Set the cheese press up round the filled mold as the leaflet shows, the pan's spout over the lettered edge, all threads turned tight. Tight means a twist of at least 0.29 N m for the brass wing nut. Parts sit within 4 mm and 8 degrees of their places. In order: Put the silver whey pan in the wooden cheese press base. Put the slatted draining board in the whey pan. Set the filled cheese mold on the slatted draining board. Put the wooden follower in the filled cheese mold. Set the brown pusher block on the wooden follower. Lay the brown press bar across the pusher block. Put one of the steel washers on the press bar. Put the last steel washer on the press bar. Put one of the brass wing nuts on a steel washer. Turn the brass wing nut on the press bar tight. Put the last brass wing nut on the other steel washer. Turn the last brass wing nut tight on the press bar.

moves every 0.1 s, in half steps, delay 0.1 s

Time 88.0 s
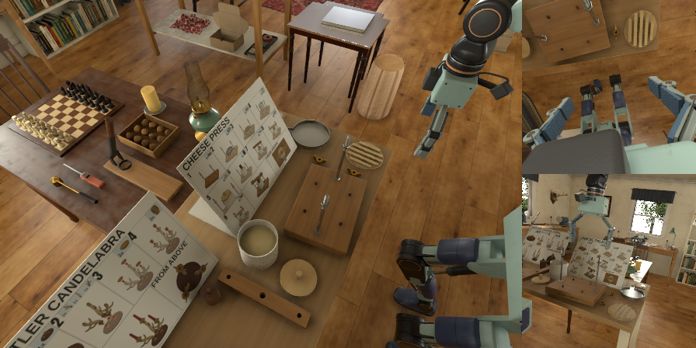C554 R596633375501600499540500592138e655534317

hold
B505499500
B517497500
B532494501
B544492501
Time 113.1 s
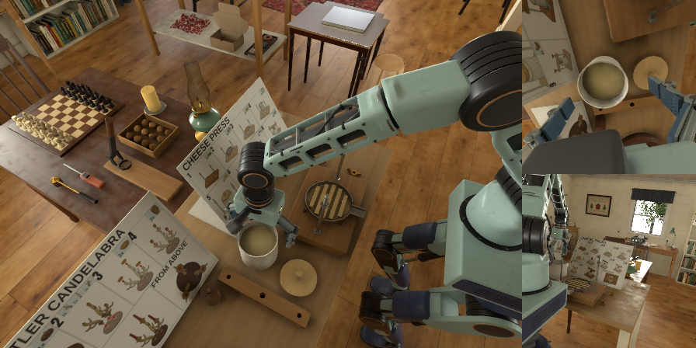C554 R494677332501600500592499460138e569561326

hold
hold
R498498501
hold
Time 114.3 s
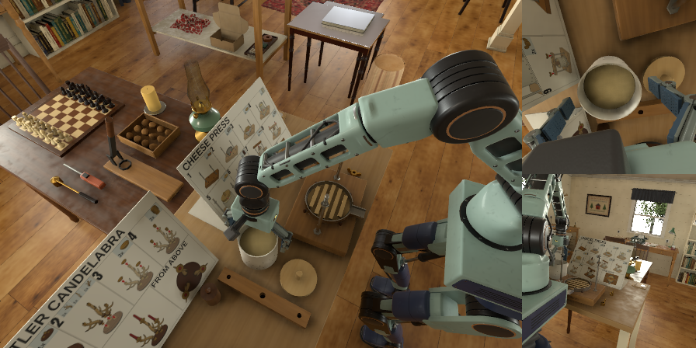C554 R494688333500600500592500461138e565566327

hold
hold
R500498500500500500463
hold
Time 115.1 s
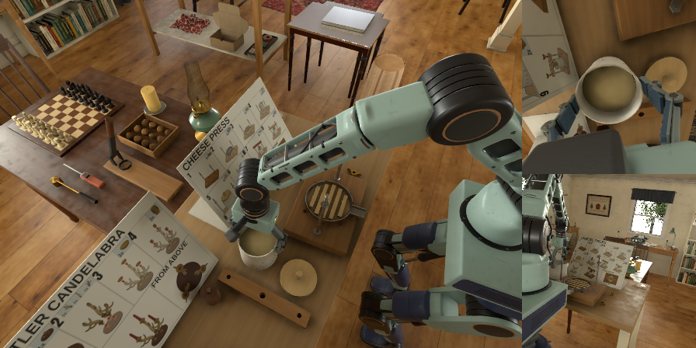C554 R494688333500600500592500461113e564566327

hold
hold
R500474500
R501446502
R505416504
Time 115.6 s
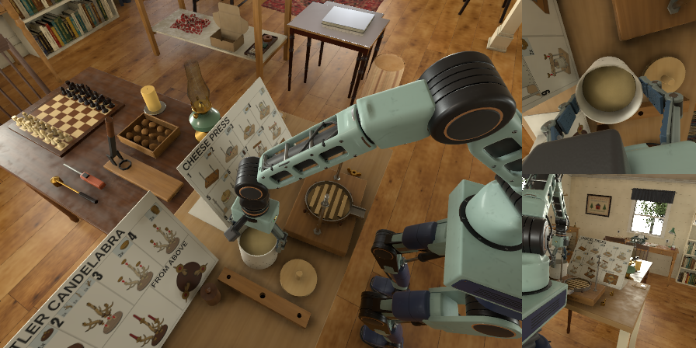C554 R494683333500600500592500461113e566564326

R510400508
R516394514
R522396521
R531404528
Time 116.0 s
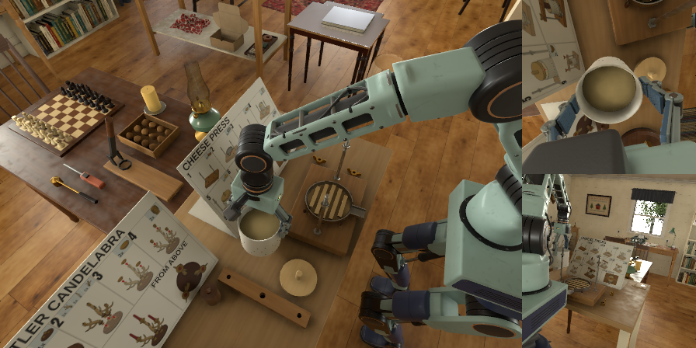C554 R498660337500600500592500460113e576554328

R537406534
R544410541
R550418547
R557428552
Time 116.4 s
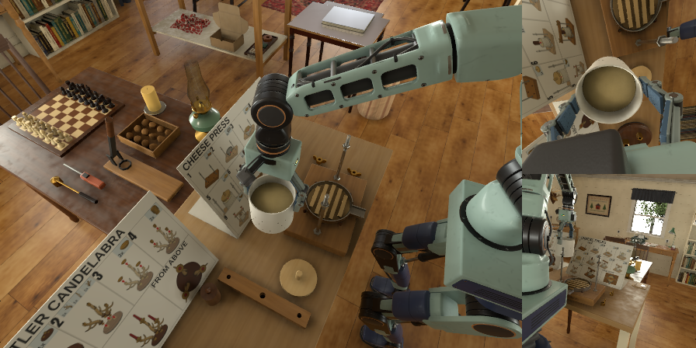C554 R507643345500600500592500460113e589545331

R562438556502502499500
R568448562
R571458562
R577482561
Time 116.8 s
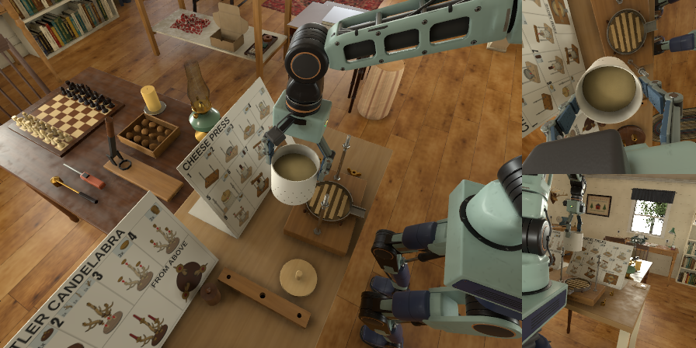C554 R522632357500600500592501460113e603539333

R577510554
R573542542
R564564531
R552580520
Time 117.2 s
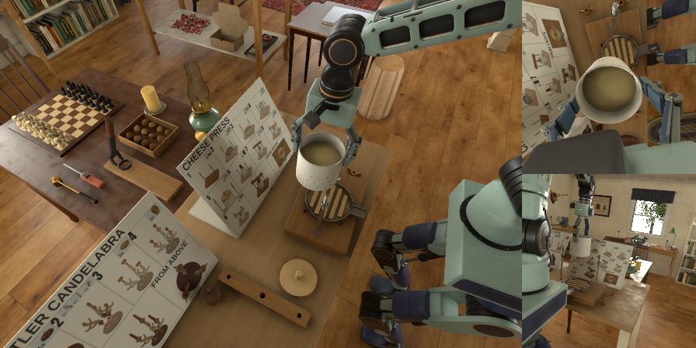C554 R537641367499600500592501460113e612536335

R543586509
R533586501
R528584497
R521570496500502500500
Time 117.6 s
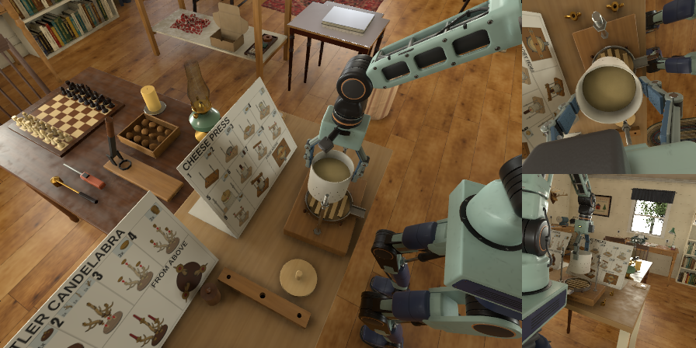C554 R545661368500600500591500460113e608537336

R514554496
R508526498
hold
R500494500
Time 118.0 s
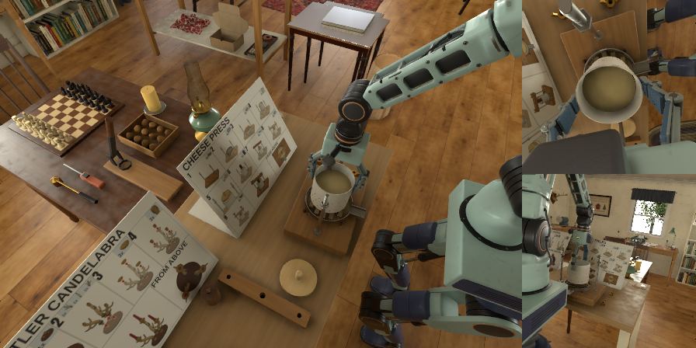C554 R547669367500600500591500459113e604539337

hold
R500498500
R502508499
R502520499
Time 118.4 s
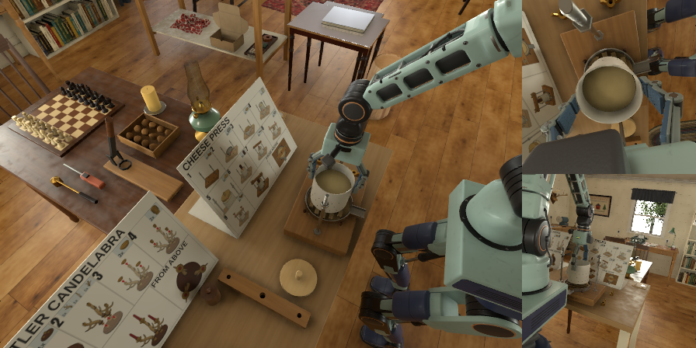C554 R547670367500600500591500459113e603539337

R502522499
R502516499
hold
hold
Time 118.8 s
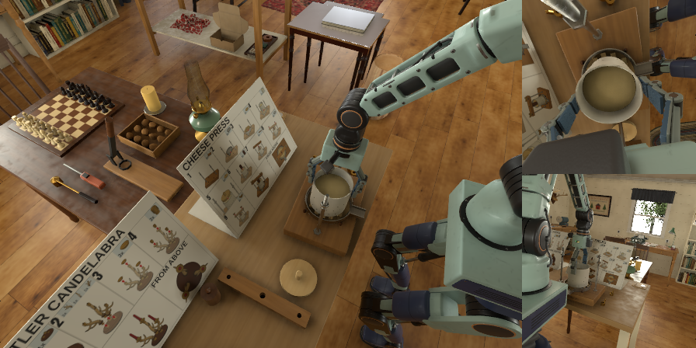C554 R547674367500600500591500459113e600540338

R500498500
hold
R500502500500500500515
hold
hold
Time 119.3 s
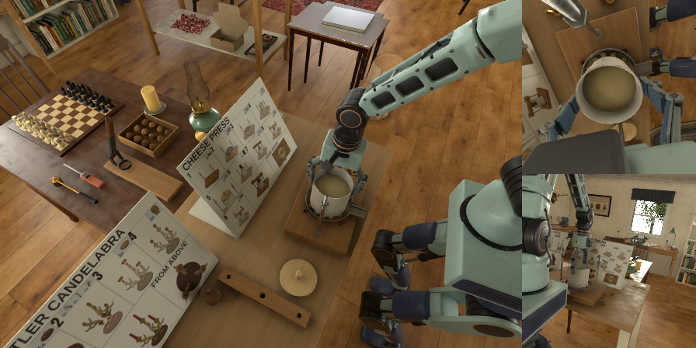C554 R547675367500600500591500459122e600540338

hold
hold
hold
R500476496
R494454487500500500488
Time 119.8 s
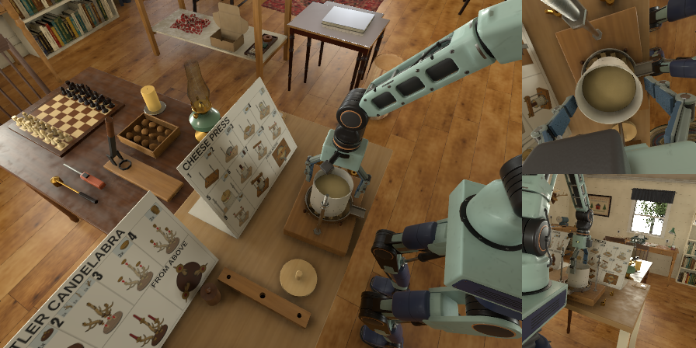C554 R547674367500600500591500459128e602540338

R484444465
R473448441500500500472
R464464419
R458484408500498500477
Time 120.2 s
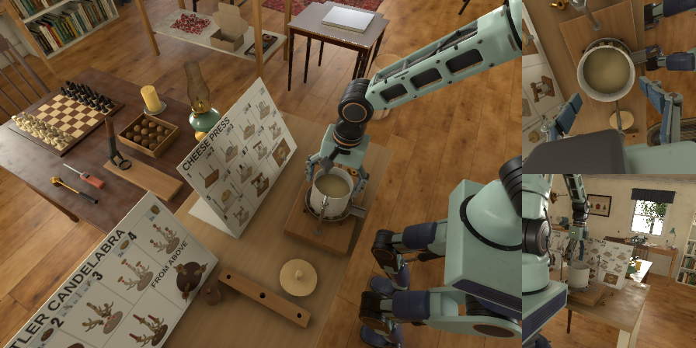C554 R543663357499600500591501459100e608537333

R455502403499498498500
R455514403499500498474
R458522404
R459528406498498501477
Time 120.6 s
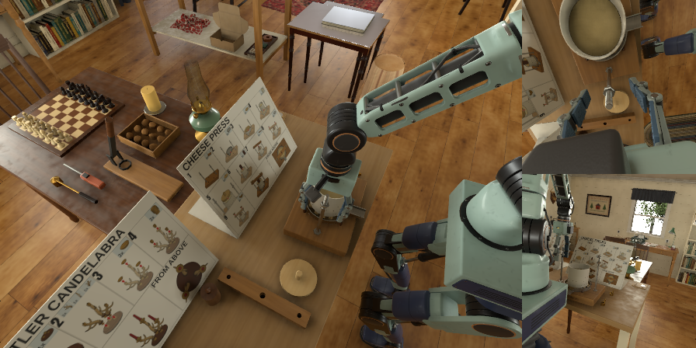C554 R533664336501600501591500459070e600540328

R459538410
R461548416498500501484
R467560431
R477570446498500501497
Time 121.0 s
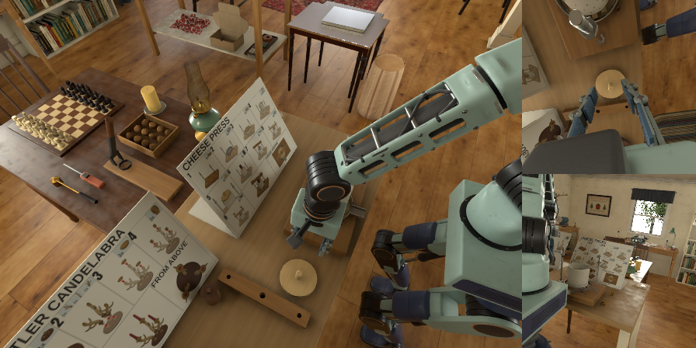C554 R524673318501600501592499460045e588546320

R486564469
R493550488
R499528498
hold
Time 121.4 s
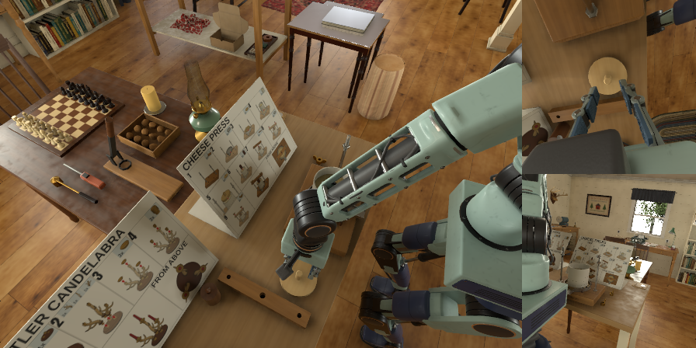C554 R521686312501600500592499460044e581552317

hold
hold
R499518503
R500534507
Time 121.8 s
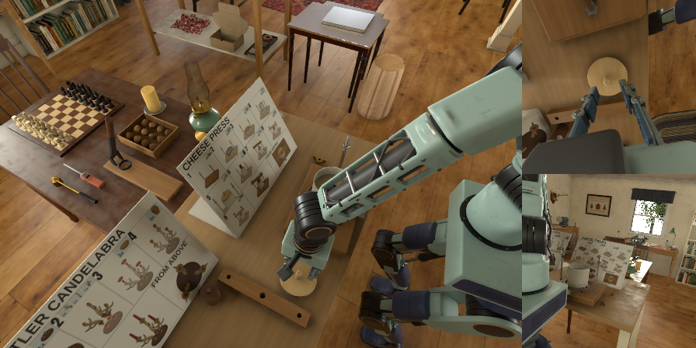C554 R521686312500600500592500460044e580552318

R499542505
R499540503
R498536501
R500532500
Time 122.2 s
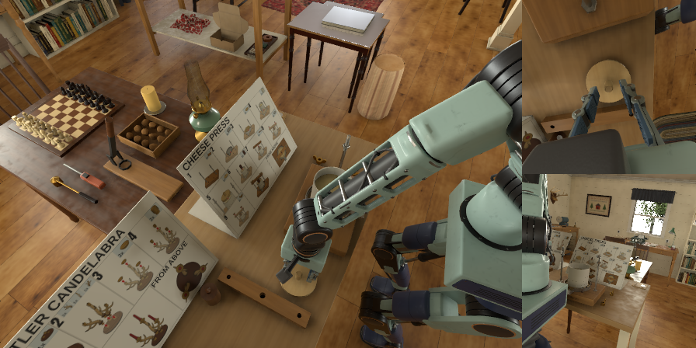C554 R521695313501600500592499460044e575557317

R500520500
Re495502508
hold
R500498500498500501465
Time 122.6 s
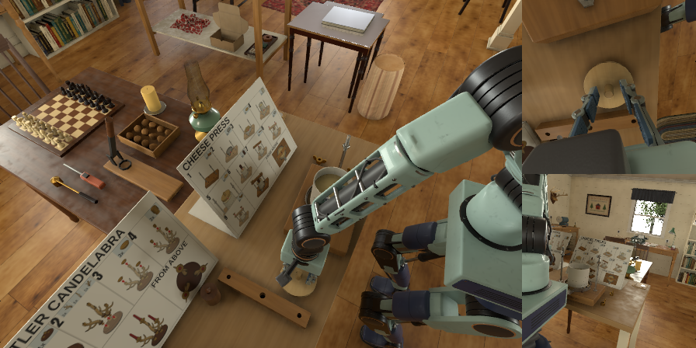C554 R521699313500600500592500460044e573558318

hold
R500500500
hold
hold
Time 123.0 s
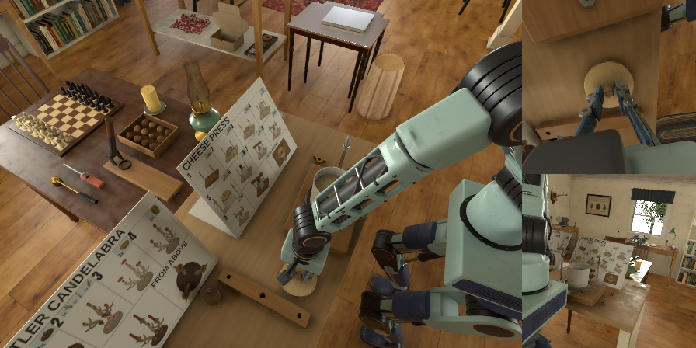C554 R521698313500600500592500460018e573558318

hold
hold
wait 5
R502478499
R502454499
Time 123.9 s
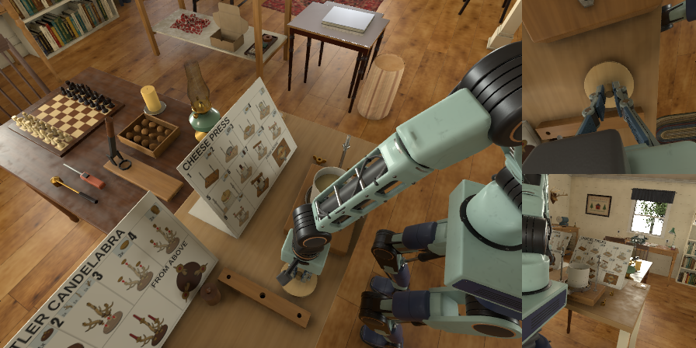C554 R521697313500600500592500460017e574557318

R500430500
R501414502
R499402503
R502396503
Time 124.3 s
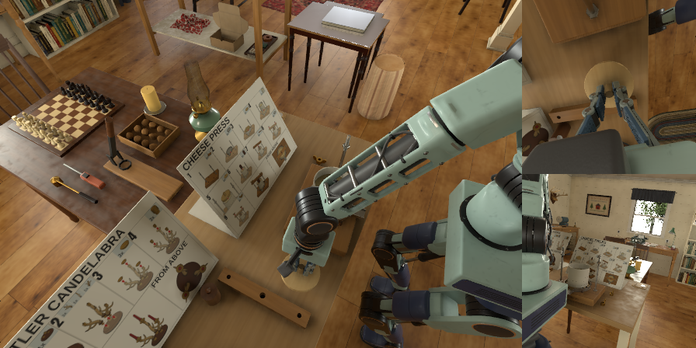C554 R521676313500600499592500460017e585548320

R503396505502500499500
R505398511
R506398517
R509398523
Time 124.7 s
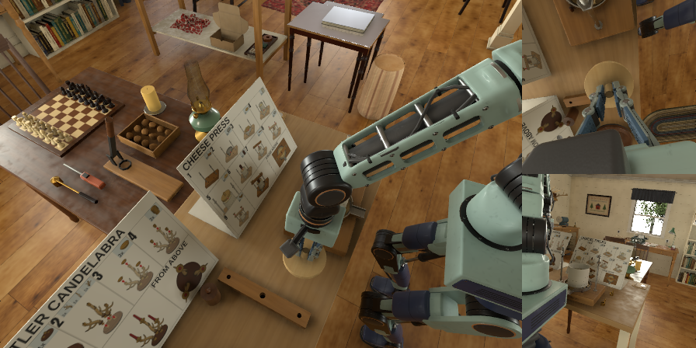C554 R523656315500600500592500460017e598541323

R513402529
R517408536
R523416549
R529426562
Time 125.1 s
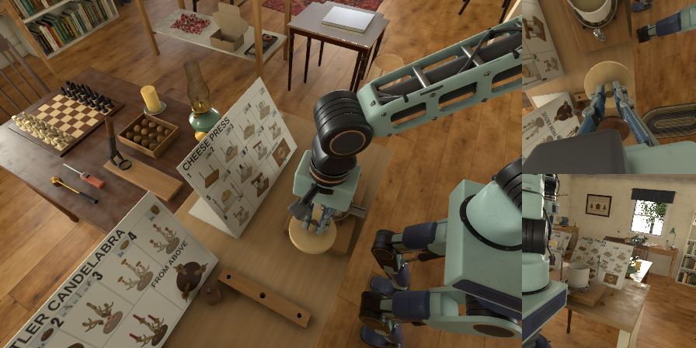C554 R527635323500600500592500460017e610537327

R534446575
R538466585
R542488592
R542506592
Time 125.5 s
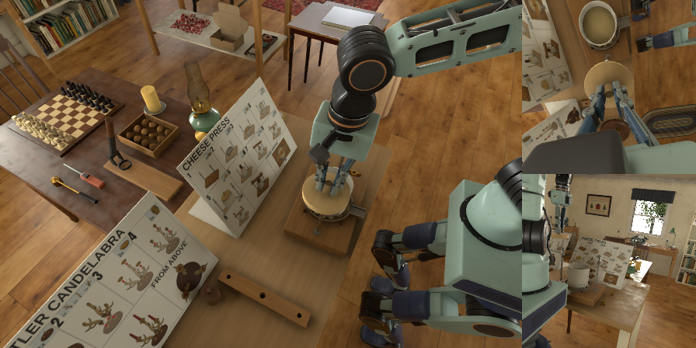C554 R535627341500600499592500460017e620534331

R542526592502502499500
R540540588
R534556575
R529572562
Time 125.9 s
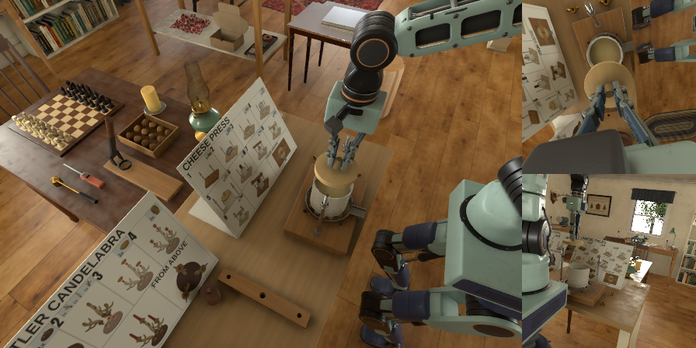C554 R544635360500600499591500459017e622534333

R519582542
R512586528
R508572516
R504554507
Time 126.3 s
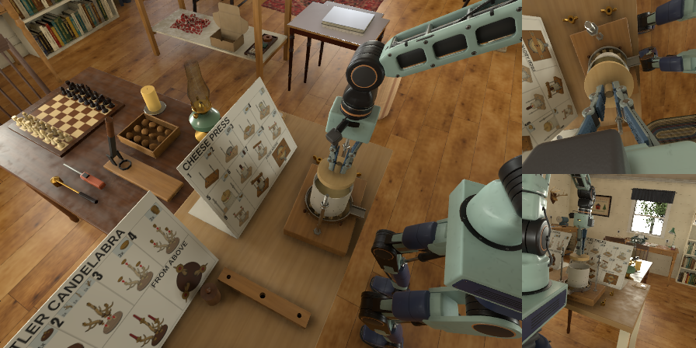C554 R548653367501600499591499459017e614536335

R500526500
R500508500
R500498500
hold
hold
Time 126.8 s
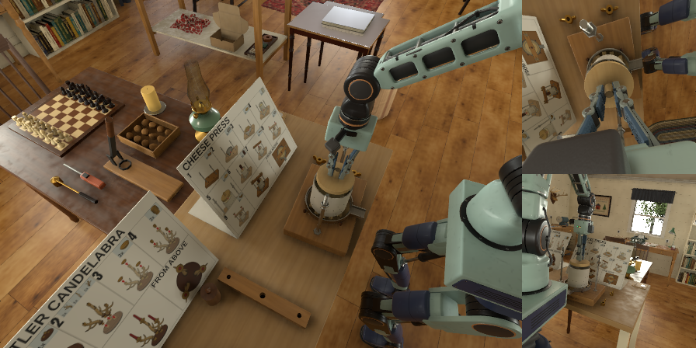C554 R548657367500600500591500459017e612536335

hold
R499510498
R497520499
R498520501
R500518500
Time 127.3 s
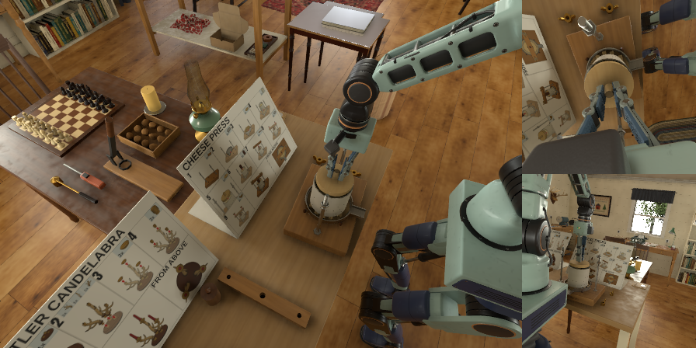C554 R547659367500600500591500459017e610537335

R502522499
R500526500
R500528500
R500526500
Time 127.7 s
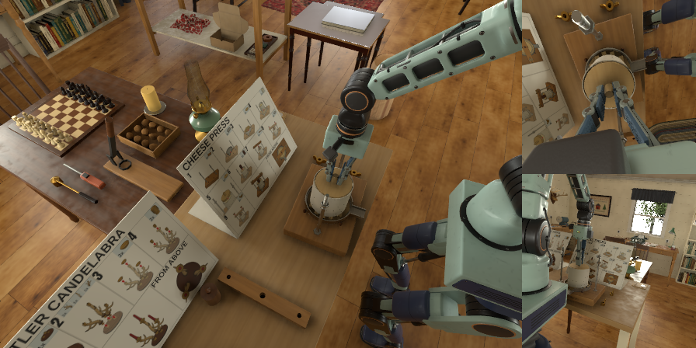C554 R547665367500600500591500459017e606538336

R500516500
hold
hold
R500502500500500500517
